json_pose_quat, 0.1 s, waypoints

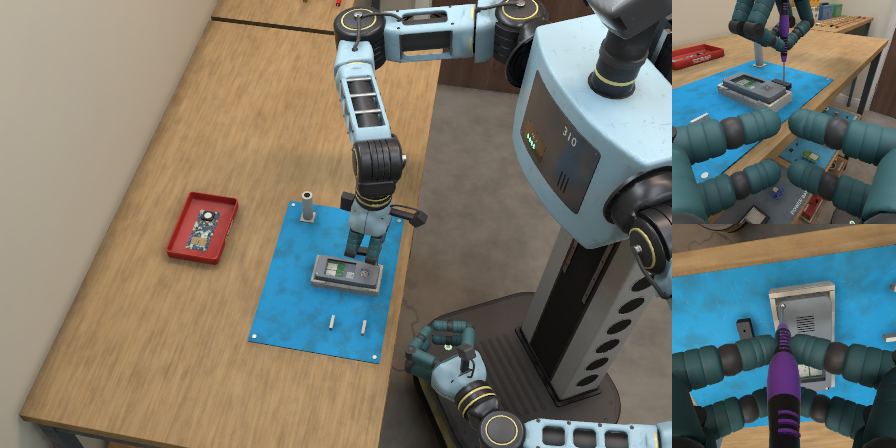R 410 -41 77, 3 0 -100, 59 81 1, 3, tips 18 -10 107, 19 9 107, -19 5 109, -19 -4 109. L 375 142 76, 11 -99 -12, -99 -11 0, 3, tips 19 10 109, 19 -10 109, -19 -10 109, -19 10 109. Base. Camera 707 680 1135, -19 -59 -79, -95 31 0
{"right": {"position": [0.410, -0.041, 0.077], "rotation": [0.014, 0.312, 0.950, 0.002], "gripper": 0.003, "thumb": [0.018, -0.010, 0.107], "index": [0.019, 0.009, 0.107], "middle": [-0.019, 0.005, 0.109], "ring": [-0.019, -0.004, 0.109]}, "left": {"position": [0.375, 0.142, 0.076], "rotation": [0.442, 0.557, -0.497, 0.497], "gripper": 0.003, "thumb": [0.019, 0.010, 0.109], "index": [0.019, -0.010, 0.109], "middle": [-0.019, -0.010, 0.109], "ring": [-0.019, 0.010, 0.109]}, "base": [0.000, 0.000, 0.000]}

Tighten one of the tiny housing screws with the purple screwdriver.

{"right": {"position": [0.408, -0.043, 0.075], "rotation": [0.014, 0.409, 0.912, 0.000], "gripper": 0.000, "thumb": [0.018, 0.000, 0.100], "index": [0.028, -0.006, 0.093], "middle": [-0.019, -0.013, 0.092], "ring": [-0.019, 0.014, 0.092]}, "left": {"position": [0.374, 0.142, 0.077], "rotation": [0.442, 0.561, -0.496, 0.495], "gripper": 0.002}}
